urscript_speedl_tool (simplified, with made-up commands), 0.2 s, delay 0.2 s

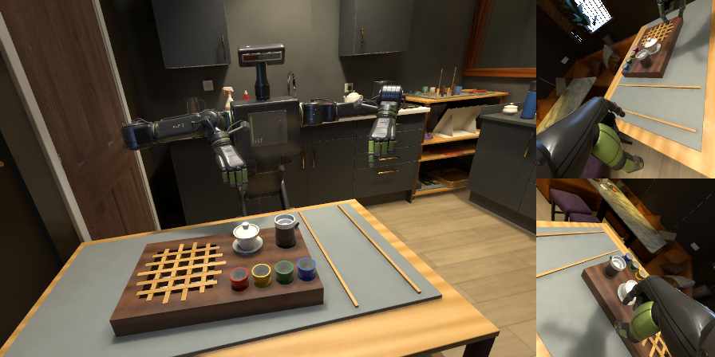R -114 343 749, 0 100 0, 52 0 -85, 18, tips 15 24 124, 15 70 126, 6 43 74, -10 40 66, -22 40 59. L 336 312 840, 0 100 0, 51 0 86, 55, tips 15 1 124, 15 -94 126, 6 -43 74, -10 -41 66, -21 -39 59. Base. Camera 536, -3 39 92, 100 7 0

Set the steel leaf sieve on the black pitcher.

halt
